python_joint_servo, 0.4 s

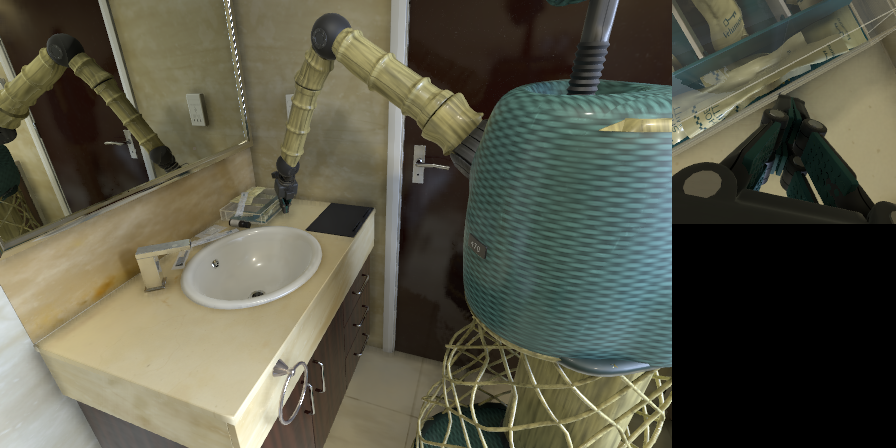R joints 136 36 -35 98 -71 -8 -85, 554 -850 34, 13 -43 -90, -96 -28 0, 0. Torso joints 636. Base. Camera 574 552 634, -15 -88 -45, -98 19 -4
arm.servo_j([2.368, 0.634, -0.612, 1.715, -1.240, -0.146, -1.485])
arm.gripper.move(0.000)
torso.move(0.636)
base.move(0.000, 0.000, 0.000)

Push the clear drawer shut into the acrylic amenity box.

arm.servo_j([2.373, 0.661, -0.585, 1.685, -1.235, -0.178, -1.513])
